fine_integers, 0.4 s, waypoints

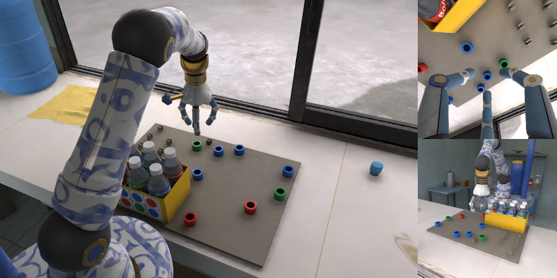R 537 185 159, 0 0 -100, 77 63 0, 52, tips 0 -34 146, 29 17 146, -29 17 146. Base. Camera -18 -388 748, 56 54 -63, 67 -74 -3
53724,18487,15891,-13453,-28336,-40,5177,0,-3395,14635,2949,1680,14642,-2934,1670,14608,0,0,0

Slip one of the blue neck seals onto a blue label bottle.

64887,11105,6794,-18721,-25246,-78,5130,0,-3365,14626,2940,1650,14636,-2867,1743,14593,4,6,1
